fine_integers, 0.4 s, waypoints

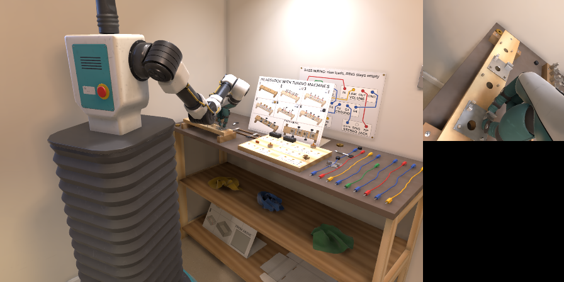R 585 -141 69, -7 0 -100, 40 92 -2, 3, tips 16 34 125, 15 60 126, 7 45 62, -10 43 56, -22 42 51. Base. Camera -749 -704 510, 85 40 -35, 42 -91 -2
58549,-14054,6922,-6256,-30116,177,327,1555,3436,12476,1550,6035,12569,685,4492,6243,-990,4286,5560,-2197,4213,5057,0,0,0

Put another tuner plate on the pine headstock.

58525,-14045,6960,-6256,-30120,176,1216,1548,2823,12472,1563,6472,12559,685,4392,6642,-990,4186,5960,-2197,4113,5357,-1,-1,-5
